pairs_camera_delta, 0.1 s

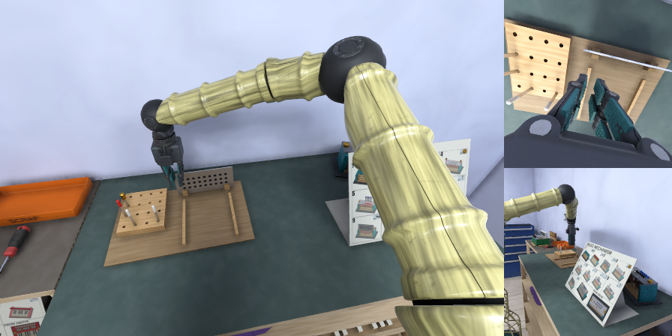R -252 34 798, 0 75 66, 99 -9 10, 15. Base. Head -5 41. Camera 693, 0 -76 -65

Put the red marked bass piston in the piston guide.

position x=-61 y=+12 z=-13 rotation rx=+0.3 ry=-0.9 rz=-0.4 | base forward=+0 left=+0 turn_left=+0.0
